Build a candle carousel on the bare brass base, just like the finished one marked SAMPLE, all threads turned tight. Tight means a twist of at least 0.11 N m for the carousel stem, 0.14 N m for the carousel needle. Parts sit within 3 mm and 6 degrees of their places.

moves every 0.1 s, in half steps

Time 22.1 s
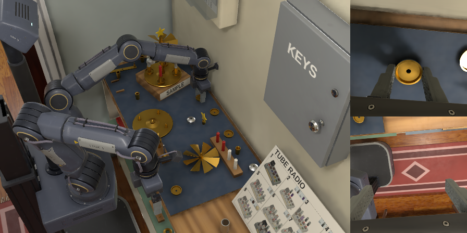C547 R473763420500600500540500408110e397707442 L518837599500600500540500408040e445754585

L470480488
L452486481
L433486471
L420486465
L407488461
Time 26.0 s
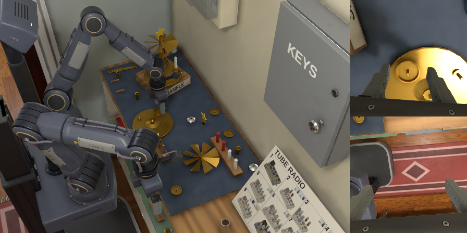C547 R472763420500600500540500408110e397707442 L474833579502600501540500408055e417720581

L569498536503500494500
L583498541503500494500
L593498537504500493500
L598500528504500493500
L602500512503500491500
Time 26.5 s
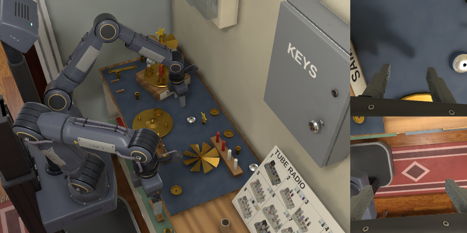C547 R473763420500600500540500408110e397707442 L498832589507600503540500408055e429730583

L602500495503500491500
L600498480503500491500
L596500467504500493500
L584502465504500493500
L572506466503500491500
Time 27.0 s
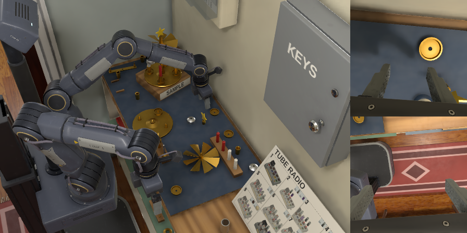C547 R473763420500600500540500408110e397707442 L524831583513599506540500408055e444745575

L555510475
L535518484
L520516491
hold
L499502499
